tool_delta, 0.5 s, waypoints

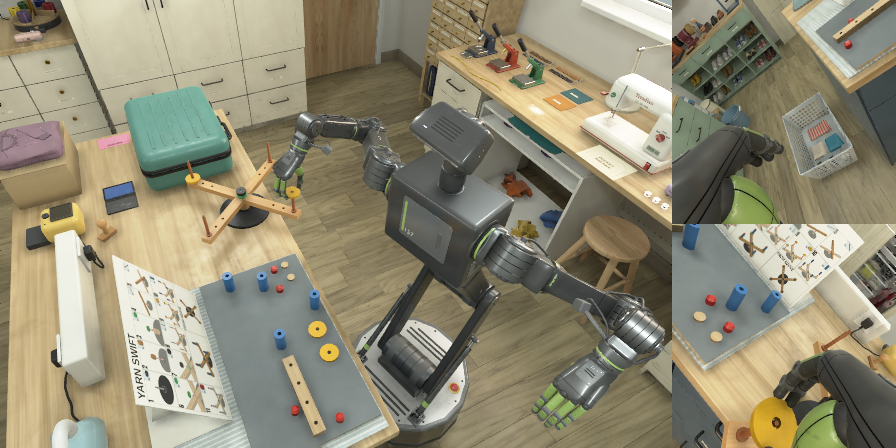R -145 983 1090, 1 100 1, -73 1 -68, 45, tips 13 14 124, 24 74 126, 7 73 125, -10 41 59, -21 41 53. L 472 944 395, 0 100 0, 86 0 52, 96, tips 15 12 123, 21 -106 124, 4 -106 125, -13 -107 122, -28 -104 102. Base. Camera 1150, 0 72 69, 100 0 0

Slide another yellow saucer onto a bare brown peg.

R499502505500500500486t501506500i499497499m500497499r500500501l500500500 L500500500 B500500500
